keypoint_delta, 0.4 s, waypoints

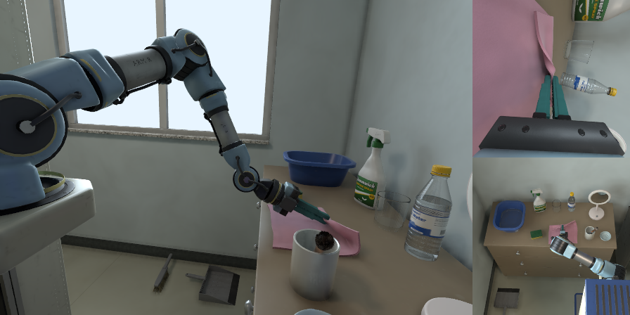R 255 296 573, 91 41 -8, 41 -91 -4, 4. Camera 328, 1 23 97, 100 -4 0

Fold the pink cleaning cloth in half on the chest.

R449501506502494498498502499
